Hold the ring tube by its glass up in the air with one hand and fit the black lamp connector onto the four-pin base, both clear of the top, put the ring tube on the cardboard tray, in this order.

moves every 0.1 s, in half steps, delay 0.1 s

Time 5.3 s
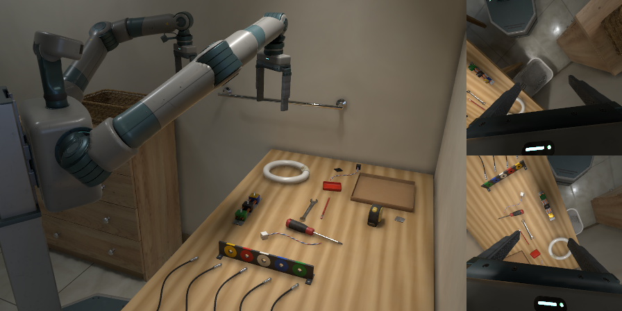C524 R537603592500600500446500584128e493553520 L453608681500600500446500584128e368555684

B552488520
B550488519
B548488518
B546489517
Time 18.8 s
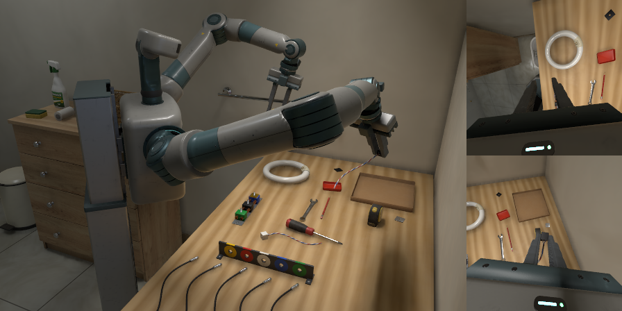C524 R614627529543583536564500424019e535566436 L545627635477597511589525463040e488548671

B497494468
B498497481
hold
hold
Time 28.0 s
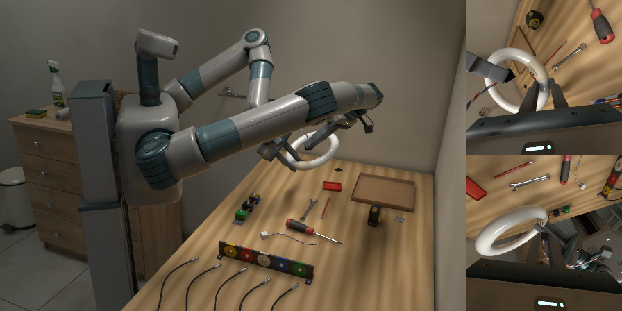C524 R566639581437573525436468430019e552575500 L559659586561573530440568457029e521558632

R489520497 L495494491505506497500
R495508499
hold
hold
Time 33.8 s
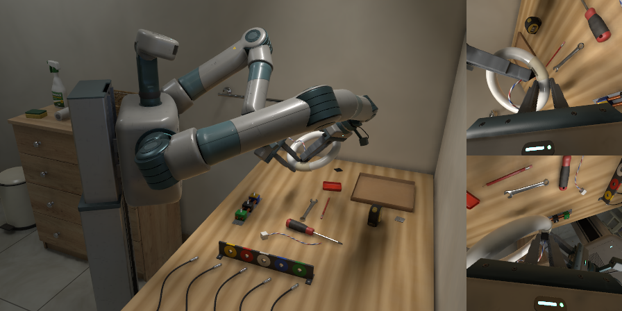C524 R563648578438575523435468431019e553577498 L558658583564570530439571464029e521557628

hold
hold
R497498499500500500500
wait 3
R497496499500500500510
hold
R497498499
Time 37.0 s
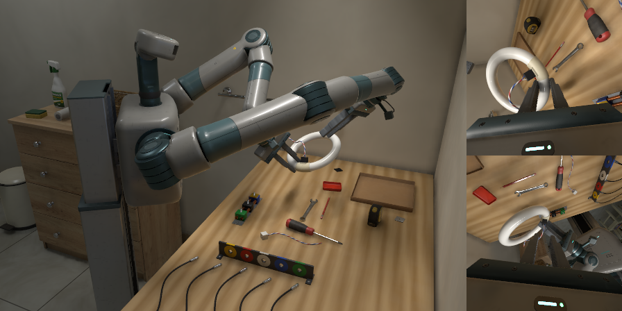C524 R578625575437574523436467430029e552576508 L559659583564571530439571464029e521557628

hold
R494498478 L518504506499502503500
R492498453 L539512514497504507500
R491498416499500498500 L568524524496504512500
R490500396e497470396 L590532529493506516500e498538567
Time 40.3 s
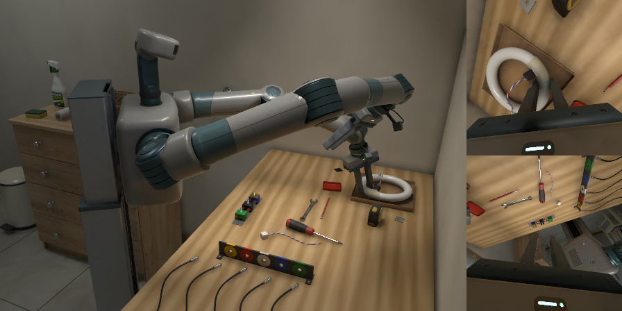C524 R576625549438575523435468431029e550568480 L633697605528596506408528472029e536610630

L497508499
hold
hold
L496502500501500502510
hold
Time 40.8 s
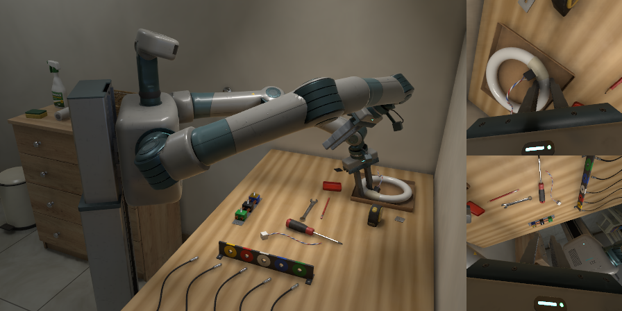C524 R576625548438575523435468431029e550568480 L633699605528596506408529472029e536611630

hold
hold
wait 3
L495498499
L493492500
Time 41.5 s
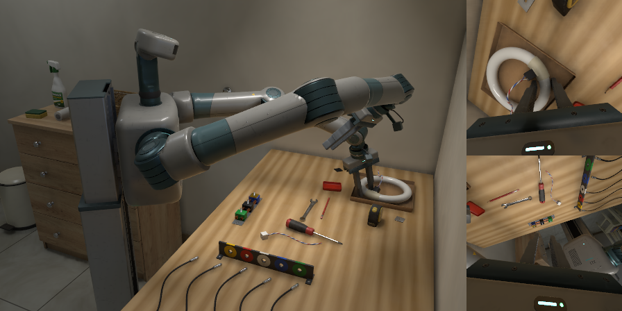C524 R576625548438575523435468431029e550568481 L633699605527596507408528472039e536611629

L489476497
L485456498
L479430496
L477412497
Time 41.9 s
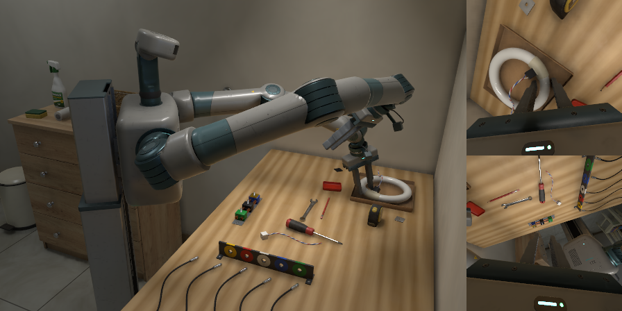C524 R576625548438575523435468431029e550568480 L631694604527596507408528472039e536608631

L476400496
L476398496e488436512
L479408496e488444507
L484424496e491458501
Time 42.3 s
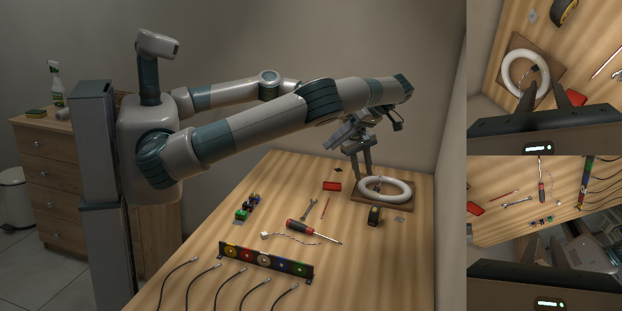C524 R576625548438575523435468431029e550568480 L627676604528596507408528472039e533594636

L486444497e495474499
L490460499
L493478500
hold
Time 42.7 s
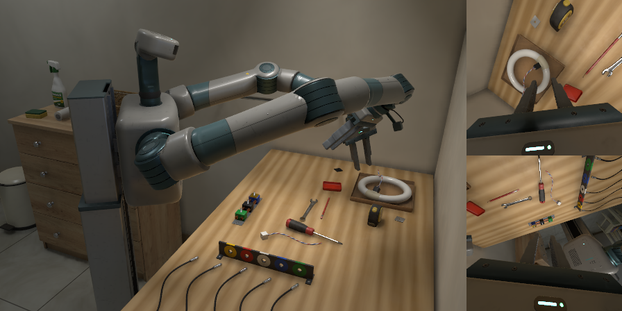C524 R576625548438575523435468431029e550568481 L626668603527596507408528472039e532589637

hold
hold
hold
hold
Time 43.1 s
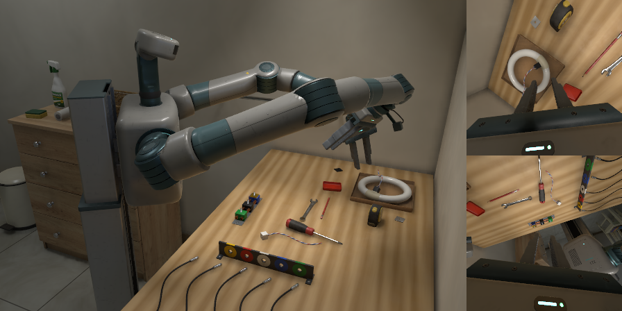C524 R576625549438575523435468431029e550568481 L626668603527596507408528472039e532588637

hold
hold
hold
hold
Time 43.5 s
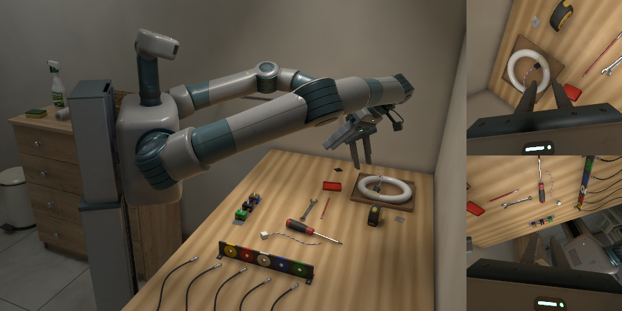C524 R576625548438575523435468431029e550568480 L626668603527596507408528472039e532589637

done
